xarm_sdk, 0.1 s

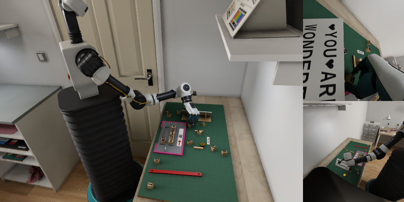R 487 -361 35, -33 -9 -94, 22 -98 1, 9, tips 15 29 124, 16 63 126, 7 44 68, -9 40 60, -21 40 54. Base. Camera -90 -1103 789, 34 78 -52, 89 -45 -9
arm.set_servo_cartesian([487.2, -360.9, 35.4, 179.4, 20.1, 12.6])
arm.set_gripper_position(83)
arm.move_thumb(14.8, 28.9, 123.8)
arm.move_index(15.7, 62.9, 125.6)
arm.move_middle(6.7, 43.7, 67.8)
arm.move_ring(-9.5, 40.2, 60.0)
arm.move_little(-20.6, 40.2, 54.1)
base.move(0.0, 0.0, 0.0)

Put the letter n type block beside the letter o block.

arm.set_servo_cartesian([487.0, -360.0, 42.0, 179.4, 20.1, 12.6])
arm.set_gripper_position(0)
arm.move_thumb(15.7, 39.2, 121.3)
arm.move_index(17.1, 51.9, 122.5)
arm.move_middle(6.7, 43.7, 65.2)
arm.move_ring(-10.0, 40.7, 57.3)
arm.move_little(-21.0, 40.5, 52.9)
